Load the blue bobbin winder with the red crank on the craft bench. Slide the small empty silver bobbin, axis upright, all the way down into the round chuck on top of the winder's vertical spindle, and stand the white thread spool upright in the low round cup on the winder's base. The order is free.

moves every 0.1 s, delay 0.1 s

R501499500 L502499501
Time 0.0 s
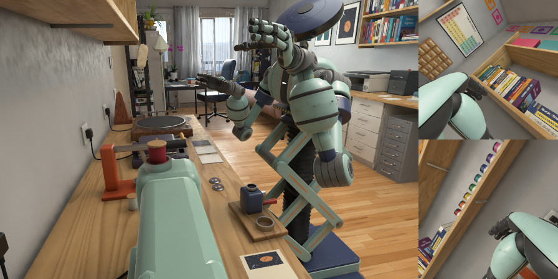C517 R505522524488488401404476515096t515488623i521606624m504606625r487607622e551602612 L523490409401493484483535592096t515512623i521394624m504394625r487393622e593579424

R502499500 L502499500
Li501500500r500511501
Li502500500m501500500r500542494
Lm502500500r502564467
Li502500500r503552448
Lr503525455
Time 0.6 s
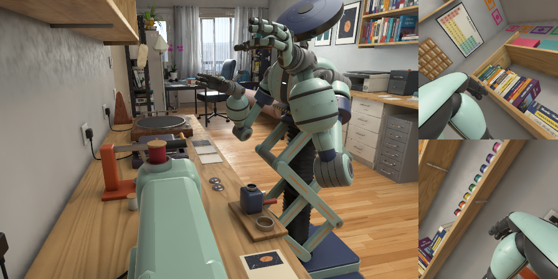C517 R505522524488488401404476515096t515488623i521606624m504606625r487607622e550602612 L523490409401493484483535592096t515512623i523395624m505394625r488449604e593579424

Lr501503475
Lr500500492
Li500502501r500499496
L500502499500501497500t500496501i500507501m500504500
L498507498499502492500t500493501i500510501m500507500r500500499
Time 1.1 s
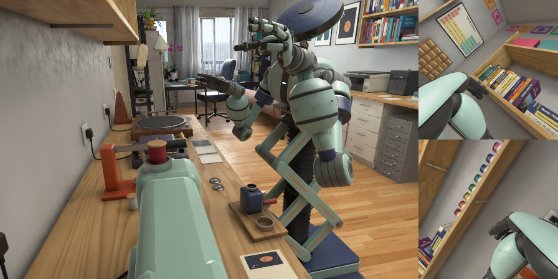C517 R505522524488488401404476514096t515488623i521606624m504606625r487607622e550602612 L523490409401494485483535592096t515512623i524395625m506394625r490460567e593579424

L492516497499502487500t500490501i500511500m500510500
L484526496499503483500t500490501i500510500m500511500
L477534498499503482500t500490500i500510500m500511500e508496495
L473537500499503482500t500489500i500511500m500511500e505496496
L470539501499504482500t500489500i500511500m500511500e500495496
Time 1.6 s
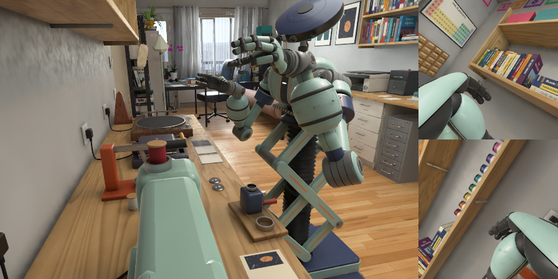C517 R505522524488488401404476514096t515488623i521606624m504606625r487607622e551602612 L512507408404525490501539592068t515496624i524415626m506411625r490460566e599576420

L469539502499504482500t500489500i500511500m500511500
L468540503499504482500t500489500i500510500m500511500
L468538503499503482500t500490500i500505500m501511500
L467540503499503482500t500492500i500504500m501505500
L467540502499504482500t500497500m500504500
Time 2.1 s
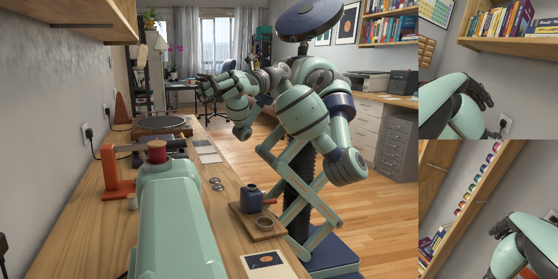C517 R505522524488488401404476515096t515488623i521606624m504606625r487607622e550602612 L495528409416554495519537591040t515482625i524427626m506426625r490460566e596573419

L468540500499504482500t500501500i500501500m500501500e476492504
L469540499499503482500t500496499i500503499m500504499r500500499e473492505
L470540497499503482500t500498500i500500499m500501500r500499500
L471541496499504482500t500496500i500501500m500501500r500500499
L474540493499504482500t500500501i500499500m500499500r500500501
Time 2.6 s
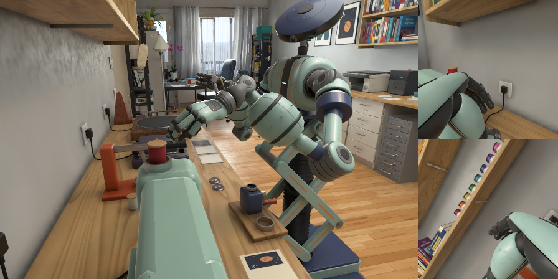C517 R505522524488488401404476515096t515488623i521606624m504606625r487607622e550602612 L478553408439580499537529588033t515477624i524430625m506430625r490459566e584569421

L476541490499504482500t500501500m500499500
L478541487498503482500t500501500i500499500
L480542485498503482500
L483543481499504482500
L487543477499504483500
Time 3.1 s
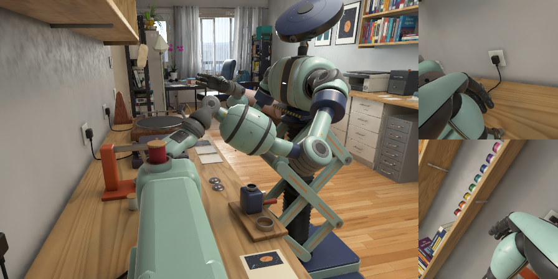C517 R505522524488488401404476515096t515488623i521606624m504606625r487607622e550602612 L466577401472596500551515585034t515478625i524429625m506429625r490460566e571565426

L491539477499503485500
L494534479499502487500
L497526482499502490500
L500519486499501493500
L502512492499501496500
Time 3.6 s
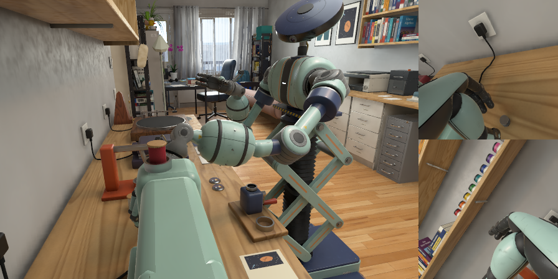C517 R505522524488488401404476515096t515488623i521606624m504606625r487607622e550602612 L462597390498600501558501582034t515478625i524429625m506429625r490460566e559559432

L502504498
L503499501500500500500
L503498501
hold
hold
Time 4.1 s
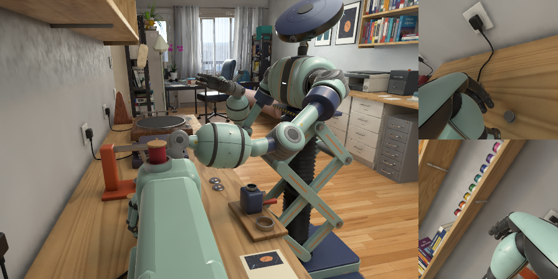C517 R505522524488488401404476515096t515488623i521606624m504606625r487607622e550602612 L462599388500600500558500581034t515478625i524429625m506429625r490460566e558558432

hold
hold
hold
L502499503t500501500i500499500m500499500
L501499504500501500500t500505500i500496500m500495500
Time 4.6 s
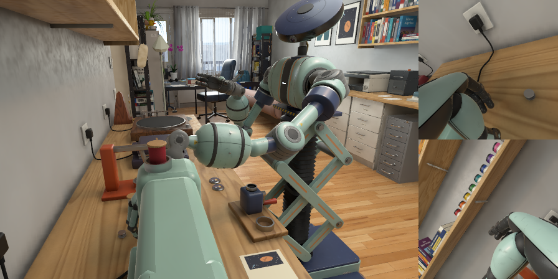C517 R505522524488488401404476514096t515488623i521606624m504606625r487607622e550602612 L462599388500600500558500581034t515478625i524429625m506429625r490460566e558558432

L499499506500502500500t500508500i500492500m500492500
L497499507500503501500t500510500i500490500m500490500
L495499509500504501500t500511500i500489500m500489500
L494499511500505500500t500512500i500489500m500489500
L493500512500505500500t500512500i500489500m500489500
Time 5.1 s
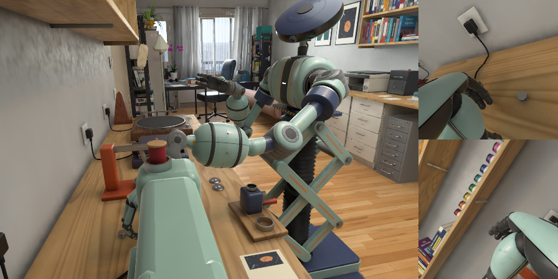C517 R505522524488488401404476515096t515488623i521606624m504606625r487607622e550602612 L459599391500600500563500578059t515490625i524416625m507416625r490460566e556558434

L493501512500506500500t500512500i500489500m500489500
L493501512500506500500t500511500i500489500m500489500
L493501513500506500500t500510499i500490500m500489500
L494501513500505501500
L495502511500504501500i500497500
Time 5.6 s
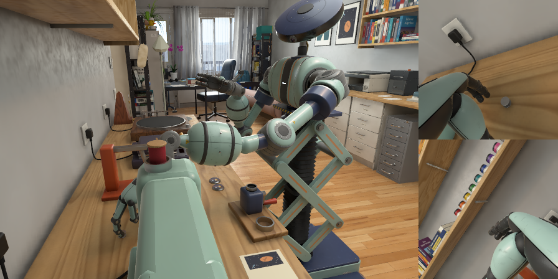C517 R505522524488488401404476515096t515488623i521606624m504606625r487607622e550602612 L453600397501600500571500570094t515507624i524398625m507399625r490460566e552556438

L496502510500504500500
L498501509500504500500t500501500
L500500507
L502500505501502500500
hold
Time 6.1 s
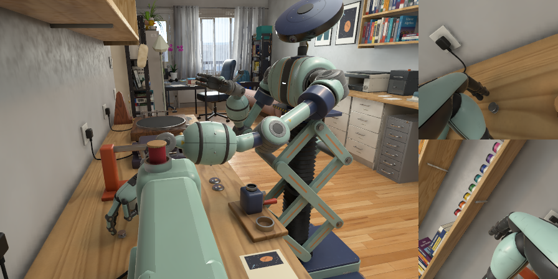C517 R505522524488488401404476515096t515488623i521606624m504606625r487607622e550602612 L449602401501600500576499565096t515510624i524397625m507397625r490460566e549555441

L505498502500500501500
L505498502
L505499502
hold
hold
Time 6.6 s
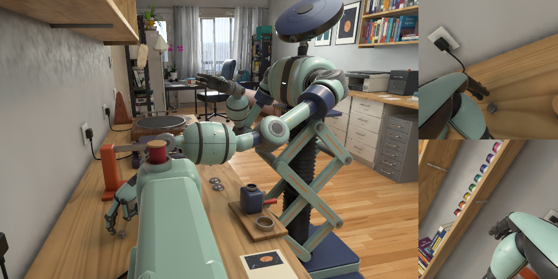C517 R505522524488488401404476514096t515488623i521606624m504606625r487607622e550602612 L449602401500600500576500565096t515510624i524397625m507397625r490460566e550555441

L505497502
L506497503
hold
hold
hold
L504505502
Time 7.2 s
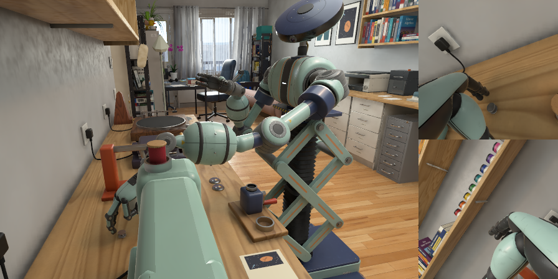C517 R505522524488488401404476514096t515488623i521606624m504606625r487607622e550602612 L449602401500600500576500565096t515510624i524397625m507397625r490460566e550556440

L504510502
L505510502
L505508502
L505504503
hold
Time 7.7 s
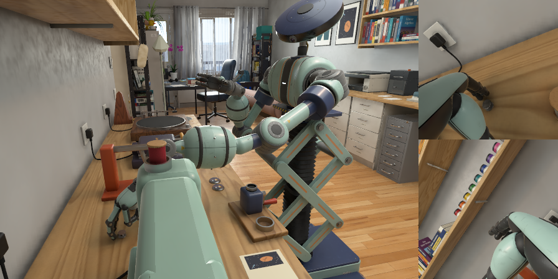C517 R505522524488488401404476515096t515488623i521606624m504606625r487607622e550602612 L449607401500600500576500565096t515510624i524397625m507397625r490460566e549557442

hold
hold
Lt500498500i500501500m500502500
Lt500495500i500504500m500505500
Lt500492500i500507500m500509500
Lt500490500i500509500m500510500
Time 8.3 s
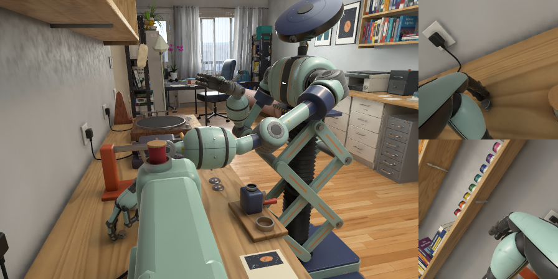C517 R505522524488488401404476514096t515488623i521606624m504606625r487607622e550602612 L449607401500600500576500565088t515505624i524401625m507401625r490460566e550557442

Lt500490500i500510500m500511500
Lt500489500i500511500m500511500
Lt500489500i500511500m500511500
Lt500488500i500511500m500511500
Lt500488500i500511500m500511500
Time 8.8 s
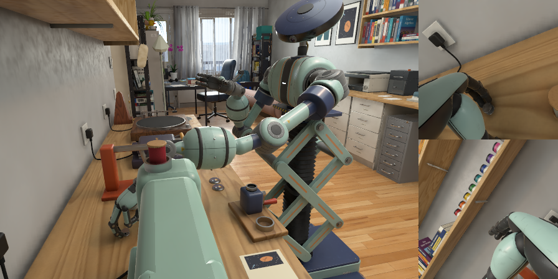C517 R505522524488488401404476514096t515488623i521606624m504606625r487607622e550602612 L449607401500600500576500565055t515488624i524418625m507418625r490460566e550557442

Lt500490500i500511500m500511500
Lt500491500i500511500m500510500
Lt500497500i500505500m500505500
Lt500498500i500504500m500503500
Lt500497500
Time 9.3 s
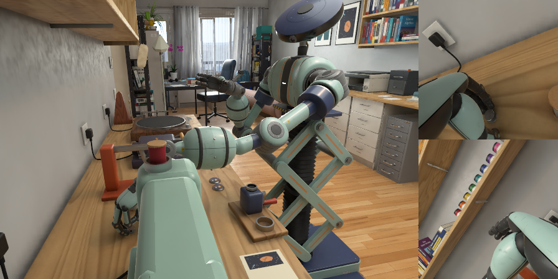C517 R505522524488488401404476514096t515488623i521606624m504606625r487607622e550602612 L449607401500600500576500565032t515477624i524431626m507431625r490460566e550557442

Lt500498499i500503499m500502499r500500499
Lt501491498i499506498m500506498r500500497
Lt500499500i500499500m500501500r500500499
Lt500497500i500501500m500501500
Lt500494499i500502500m500502500r500500498
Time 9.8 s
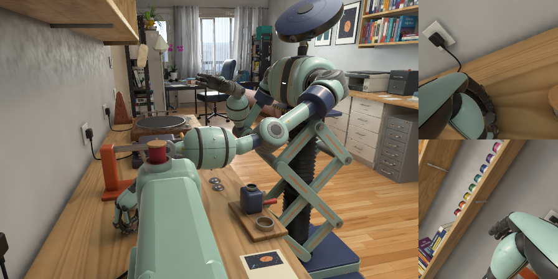C517 R505522524488488401404476514096t515488623i521606624m504606625r487607622e550602612 L449607401500600500576500565024t515473624i524434625m507434625r490460565e550557442

Lt500502501i500499501m500498501r500500501
hold
hold
hold
L506498503
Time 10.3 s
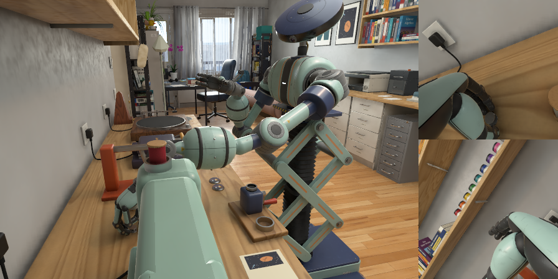C517 R505522524488488401404476514096t515488623i521606624m504606625r487607622e550602612 L449607401500600500576500565027t515474625i524433626m507432626r490460566e550557442

hold
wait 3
L506498502
hold
hold
hold
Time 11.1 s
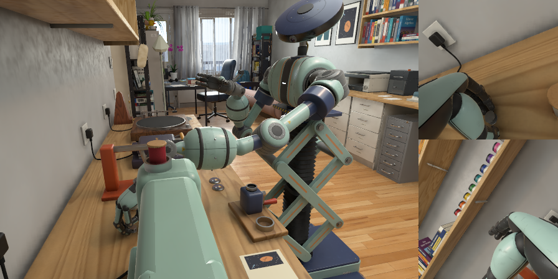C517 R505522524488488401404476515096t515488623i521606624m504606625r487607622e550602612 L449607402500600500576500565027t515474625i524433626m507432626r490460566e550557441

hold
hold
L505499502
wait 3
L505499503t500496500i500505500m500504500
L505500503t500494500i500507500m500506500
hold
Lt500494500i500507500m500506500
Lt500494500i500507500m500506500
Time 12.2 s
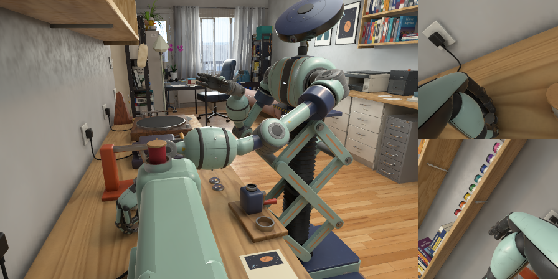C517 R505522524488488401404476515096t515488623i521606624m504606625r487607622e550602612 L449607402500600500576500565016t515470625i524440626m507438626r490460566e550557441

Lt500494499i500507499m500506499
Lt500498499i500508499m500501499
Lt501493498i499503499m500502499r500500499
Lt501491498m500503499r500500497
hold
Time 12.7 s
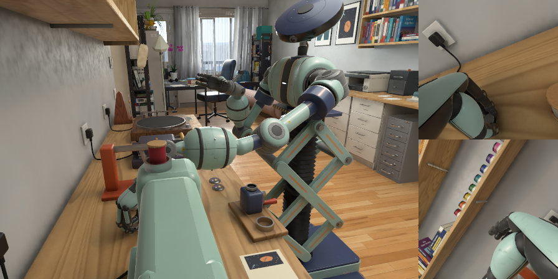C517 R505522524488488401404476515096t515488623i521606624m504606625r487607622e550602612 L449607402500600500576500565011t515469625i524445626m507442625r490460565e550557441

Li499502499r500500497
Li499503498m499504498r500500497
hold
hold
Li500503500r500499498
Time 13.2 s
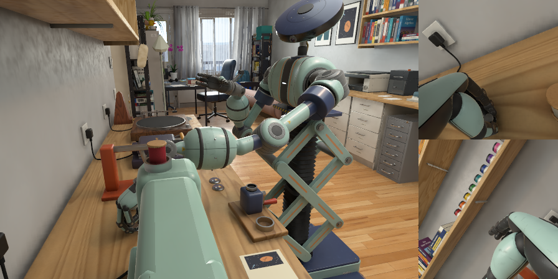C517 R505522524488488401404476515096t515488623i521606624m504606625r487607622e550602612 L449607402500600500576500565010t515468625i523445625m506442625r490460561e550557441

hold
L505499501
L506491501
L509482502
L516477503500499500500t500493498m500503499
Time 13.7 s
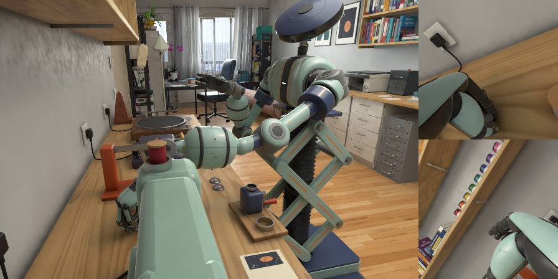C517 R505522524488488401404476514096t515488623i521606624m504606625r487607622e550602612 L450604402500600500576500565009t515468625i524445626m506442625r490459559e552558440

L523475504t499494498i499502499e511502489
L532477503r500500501e519506483
L539479504500499500500i499503499e524509481
L544481505501498500500t500493498
L548482505
